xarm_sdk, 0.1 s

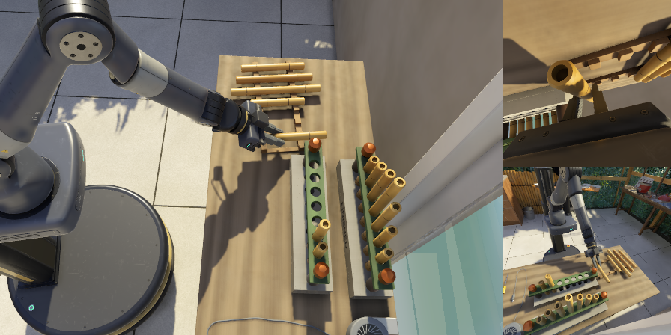R 676 62 46, 76 -5 -64, 6 100 0, 21. Base. Camera 508 -436 903, 9 44 -89, 99 -15 3
arm.set_servo_cartesian([675.8, 62.1, 46.2, -179.6, 50.0, 176.7])
arm.set_gripper_position(160)
base.move(0.0, 0.0, 0.0)

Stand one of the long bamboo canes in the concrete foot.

arm.set_servo_cartesian([676.7, 57.7, 74.4, -175.4, 49.5, 180.9])
arm.set_gripper_position(0)
base.move(0.0, 0.1, 0.0)
